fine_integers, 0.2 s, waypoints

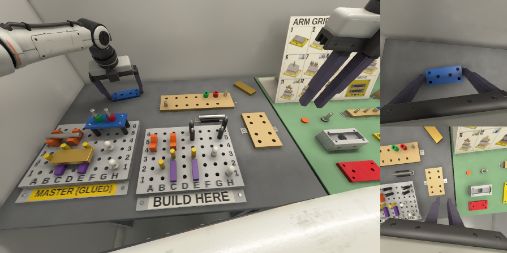R 335 -355 1033, 0 0 -100, -39 -92 0, 23. L 693 159 865, 28 3 -96, 11 -99 0, 128. Base. Head -12 51. Camera 144 -16 1253, 61 -13 -78, -21 -98 0
33452,-35502,103274,30767,-6204,16,2284,69346,15861,86518,-30900,-1744,-4370,12800,0,0,0,-2100,8939

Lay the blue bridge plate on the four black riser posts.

33461,-35491,103273,30773,-6203,2,2284,69346,15842,86521,-30900,-1737,-4369,8800,0,0,0,-2103,8938
